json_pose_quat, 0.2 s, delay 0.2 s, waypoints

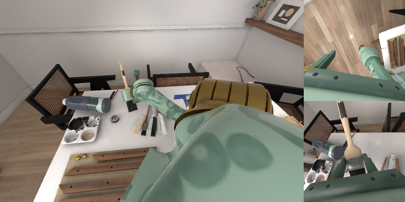R 444 -440 920, 67 -33 -66, -53 -84 -11, 50. L 386 433 1182, 0 0 -100, 0 -100 0, 110. Base. Head -62 45. Camera 110 -71 1362, 33 -62 -71, -88 -47 0
{"right": {"position": [0.444, -0.440, 0.920], "rotation": [0.063, 0.869, -0.276, 0.407], "gripper": 0.050}, "left": {"position": [0.386, 0.433, 1.182], "rotation": [0.000, 1.000, 0.000, 0.000], "gripper": 0.110}, "base": [0.000, 0.000, 0.000], "head": [-1.077, 0.792]}

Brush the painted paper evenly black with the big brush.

{"right": {"position": [0.357, -0.493, 0.918], "rotation": [0.067, 0.873, -0.313, 0.368], "gripper": 0.040}, "left": {"position": [0.385, 0.432, 1.181], "rotation": [0.000, 1.000, 0.000, -0.001]}, "base": [0.000, 0.000, 0.001], "head": [-1.063, 0.794]}
